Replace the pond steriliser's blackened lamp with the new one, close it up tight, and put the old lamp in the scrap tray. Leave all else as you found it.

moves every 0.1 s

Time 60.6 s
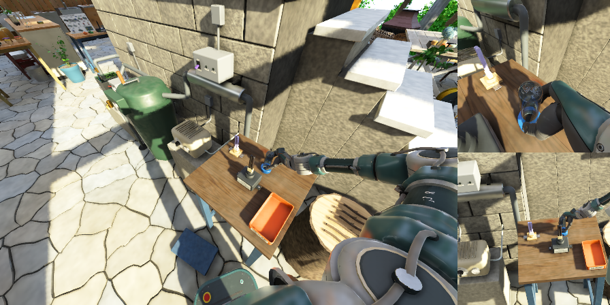C549 R554662374449585512523500597036t515517625i523569625m507568626r490542556l478542551e610568292

Rt500497500i500503500m500503500
Rt500493500i500510500m500512500r500499504l500499501
Rt500492500i500512500m500514500l501498505
Rt500496500r500499507l500499504
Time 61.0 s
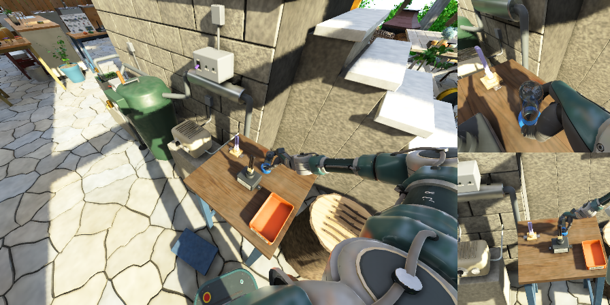C549 R554662373449585512523500597055t515510625i523580625m507580626r490541560l478540554e610568292

Rt500500499l500500504
Rt500501500r500500504l500499504
Rr500500502l501499504
Rr500500502
hold
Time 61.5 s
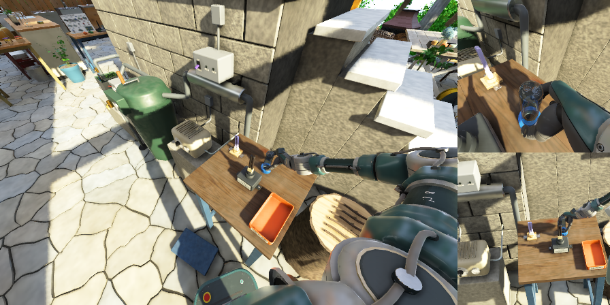C549 R554662373449585512523500597057t515511625i523582625m507583626r490540566l479539559e610568292

hold
Re502507495
hold
Re503508493
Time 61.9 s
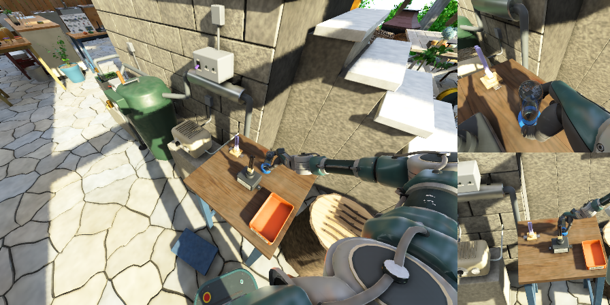C549 R554662373449585512523501597057t515511625i523582625m507583626r490540566l479539559e611570291

R499498500501500500500
R500499499e502509494
Re502510493
hold
